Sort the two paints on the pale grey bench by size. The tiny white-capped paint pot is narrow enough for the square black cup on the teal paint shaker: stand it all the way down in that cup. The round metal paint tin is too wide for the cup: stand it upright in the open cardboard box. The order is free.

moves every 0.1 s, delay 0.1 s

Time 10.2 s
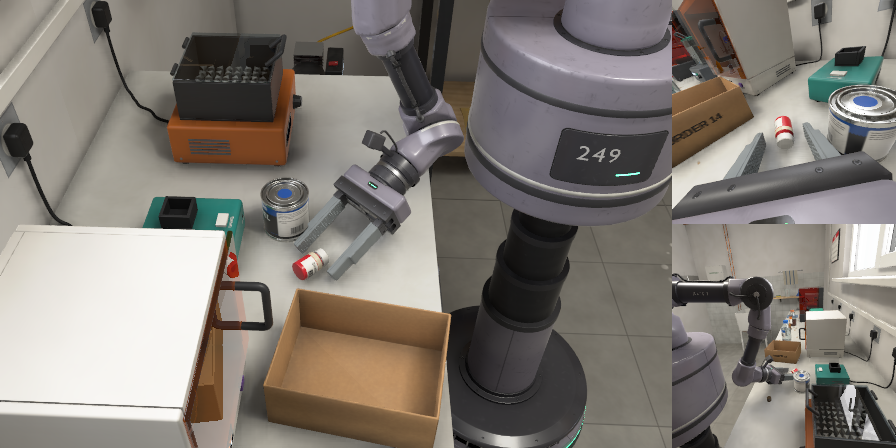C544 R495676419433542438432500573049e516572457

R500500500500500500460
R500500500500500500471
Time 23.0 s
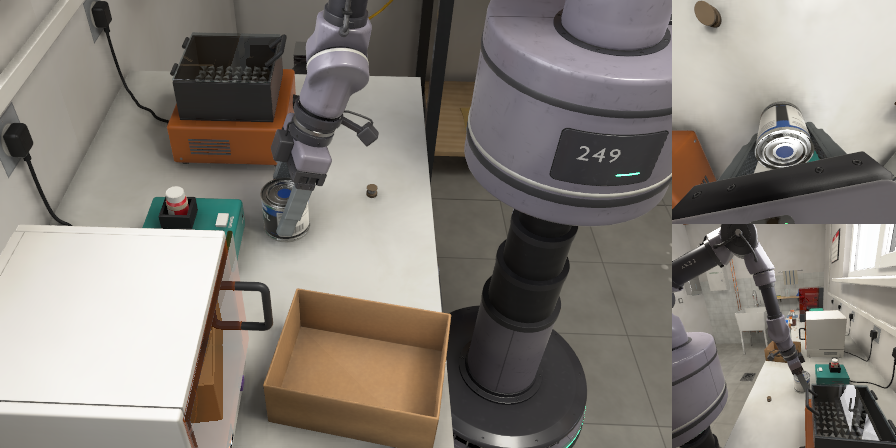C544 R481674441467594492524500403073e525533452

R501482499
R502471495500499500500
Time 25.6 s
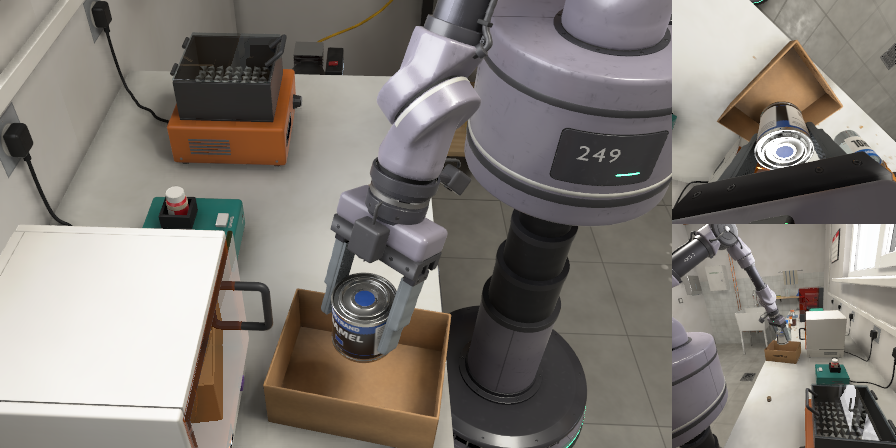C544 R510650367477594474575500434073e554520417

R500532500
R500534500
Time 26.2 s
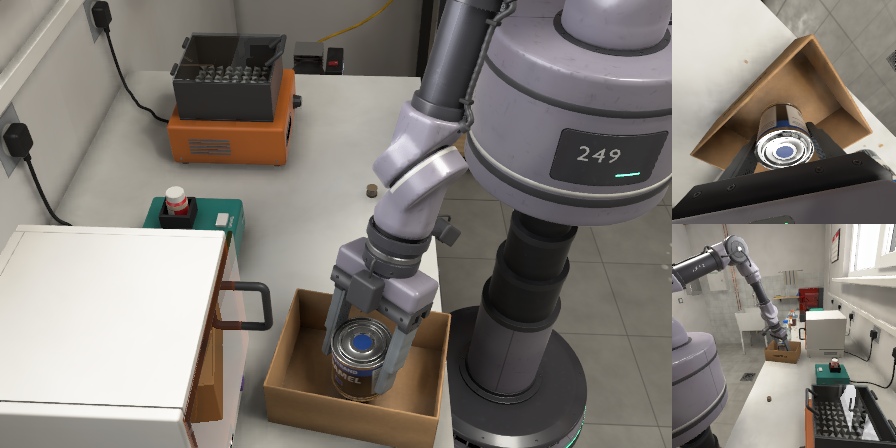C544 R510670366478594474575500434073e549535411

R500509500
R500504500
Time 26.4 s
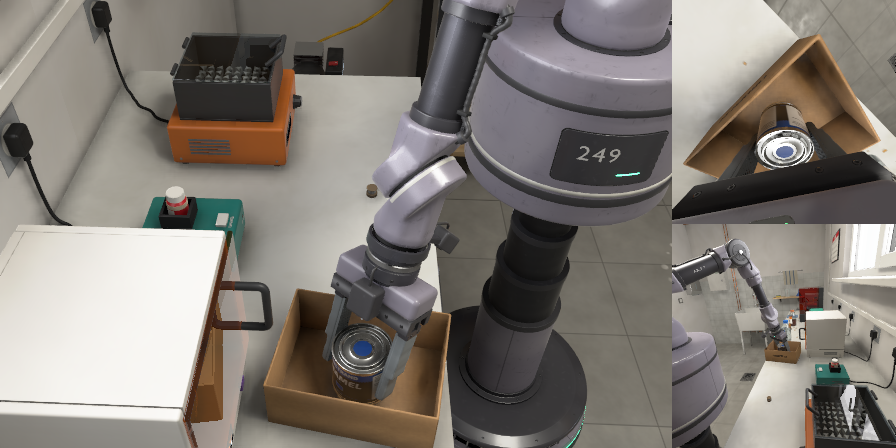C544 R510672366478594475575500434073e548537410

hold
hold
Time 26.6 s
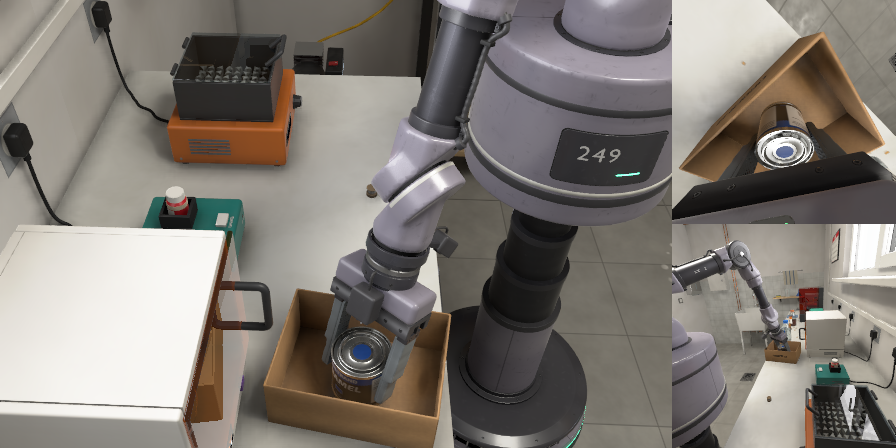C544 R510673366478594474575500434073e548537410

R500501500500500500517
hold
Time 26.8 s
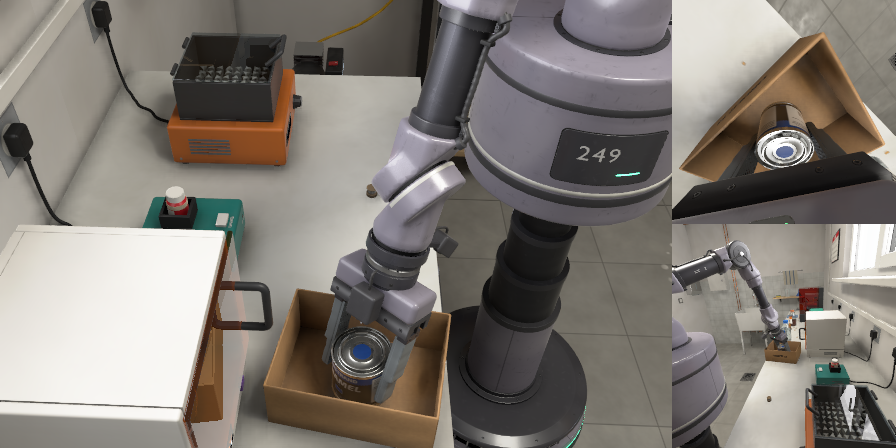C544 R510673366478594474575500434073e548537410

hold
hold
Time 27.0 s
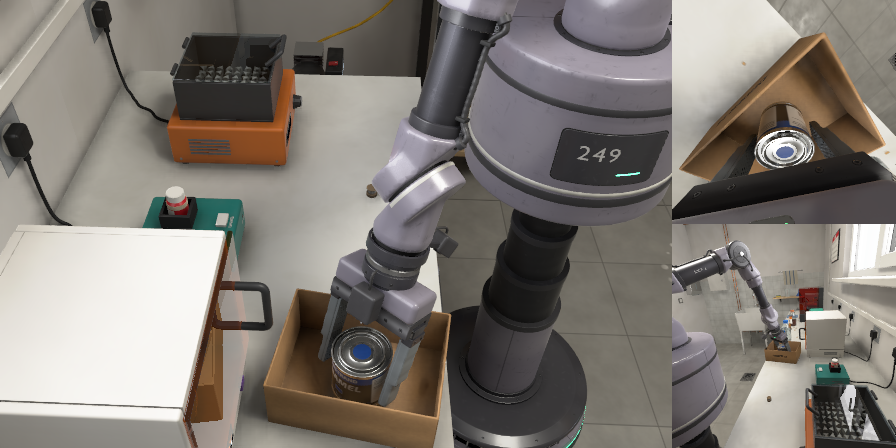C544 R510673366477594474575500434090e548537410

R501498500
R501491500
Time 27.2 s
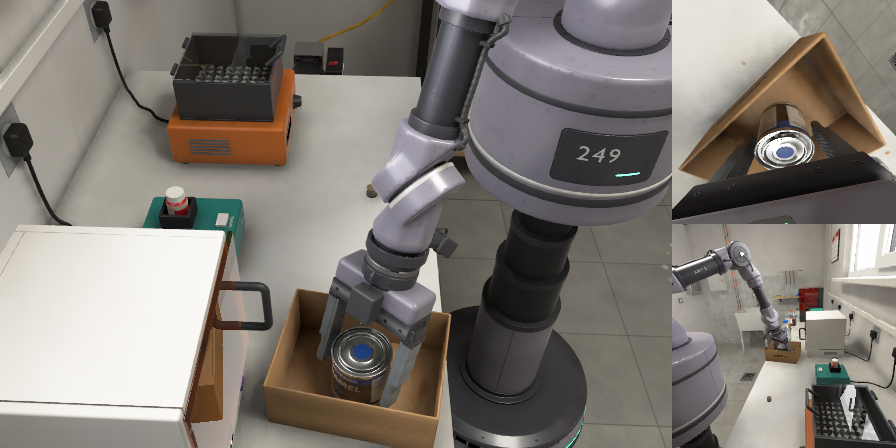C544 R510672366478594474575500434090e548537410

R500482500
R500468500
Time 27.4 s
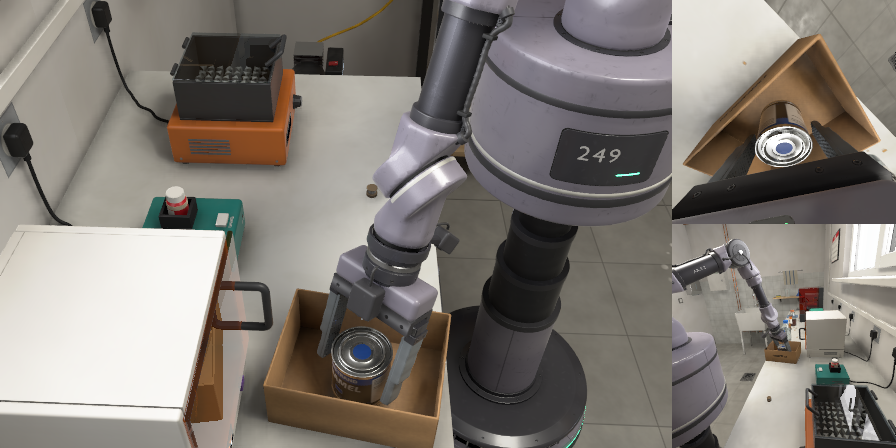C544 R510669366477594474575500434090e549533411

R502457502500500500520
R508453509
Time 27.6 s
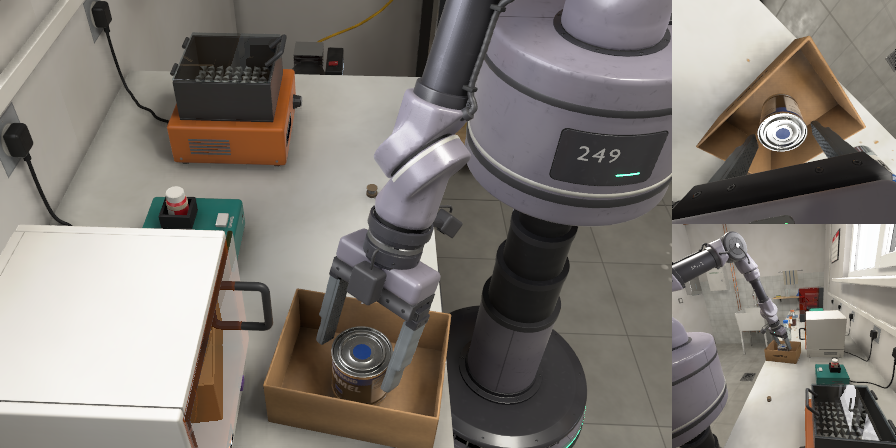C544 R510662366477594474575500434090e550530413

R514454516
R519461522
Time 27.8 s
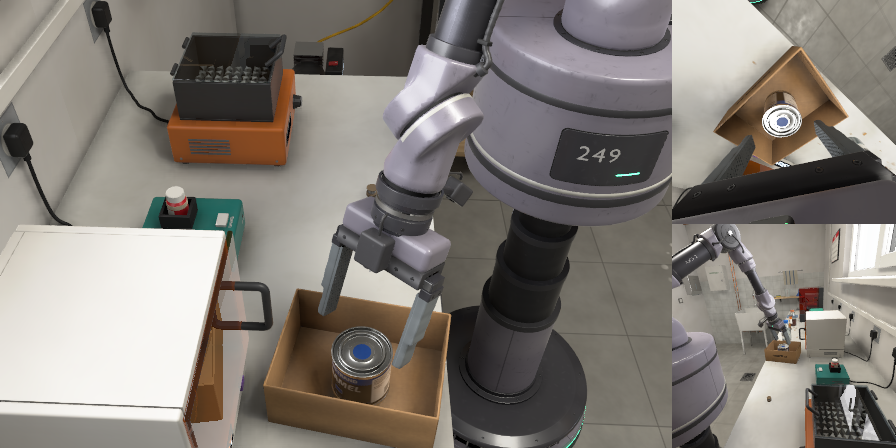C544 R513648370477594474575500434110e556516419

R522469525
R518479521
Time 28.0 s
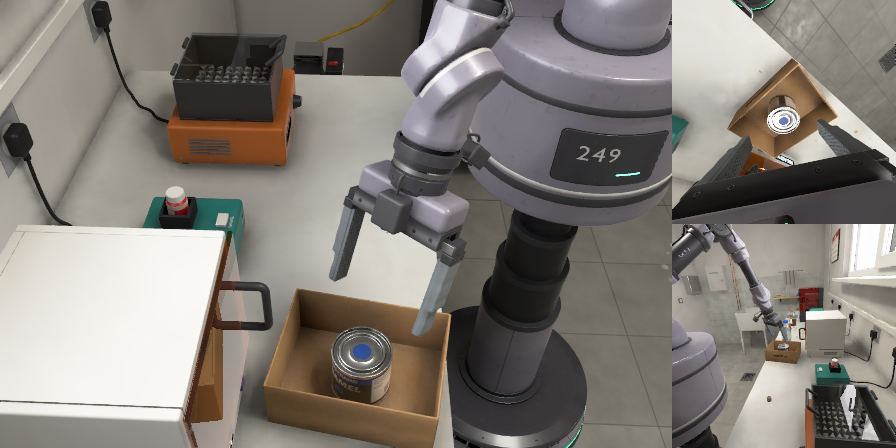C544 R517643374477594473575500434110e558512422

R512489514
R506496507
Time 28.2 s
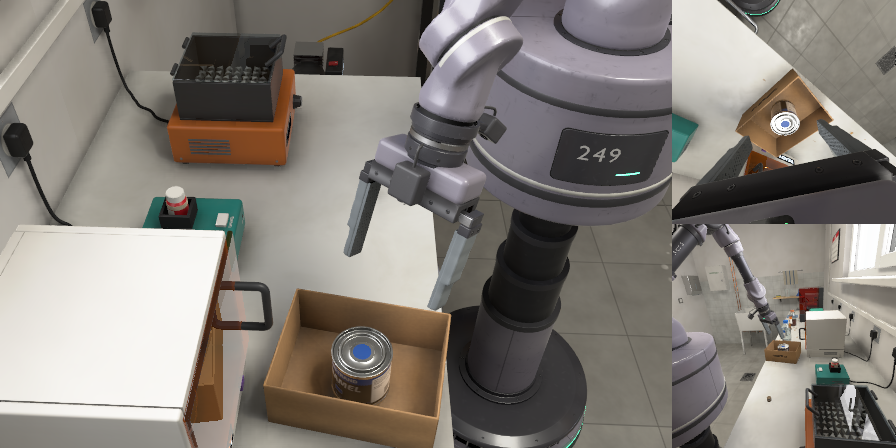C544 R521638379477594474575500434110e563505427

R502499502
hold
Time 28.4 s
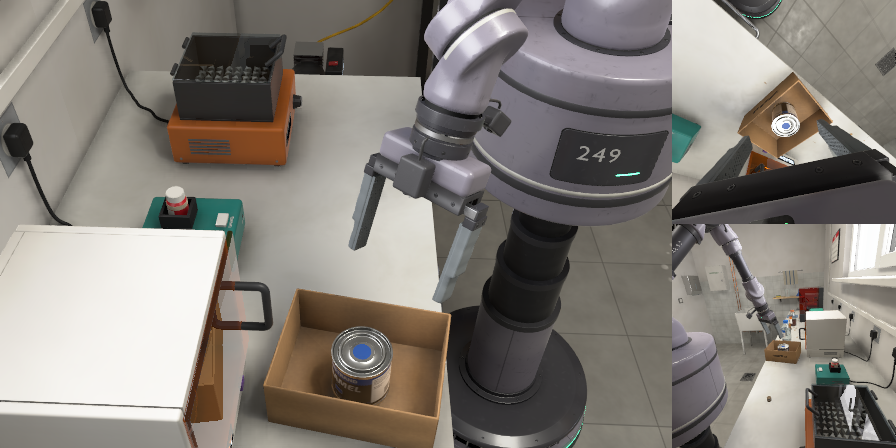C544 R521638380477594474575500434110e563505427

hold
hold
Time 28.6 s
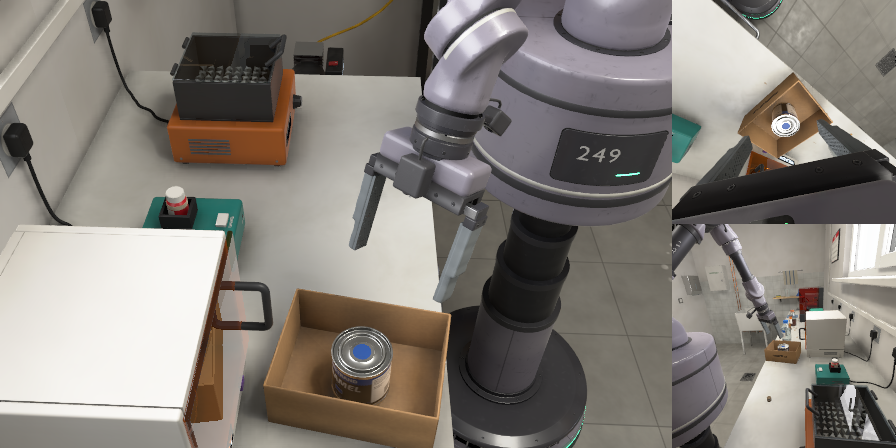C544 R521638380477594474575500434110e563505427

hold
hold
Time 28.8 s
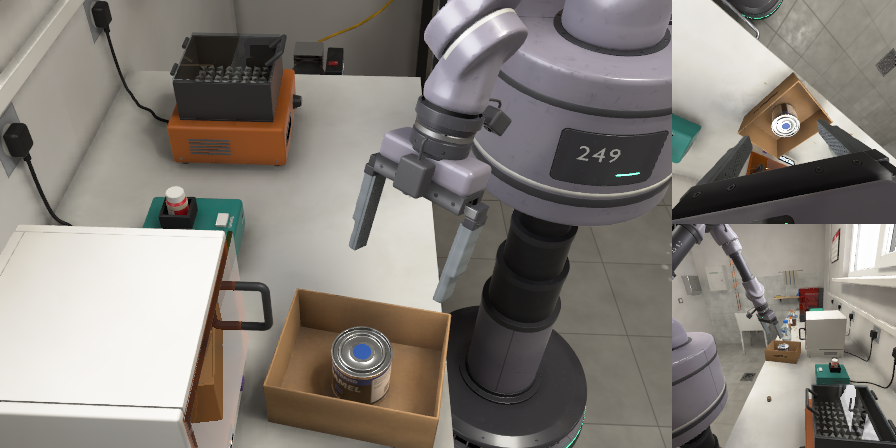C544 R521638380477594474575500434110e563505427

hold
hold
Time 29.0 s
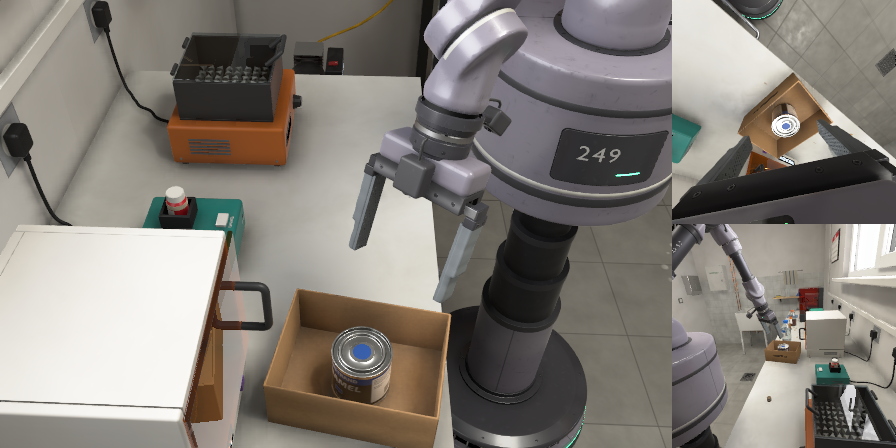C544 R521638380477594474575500434110e563505427

done
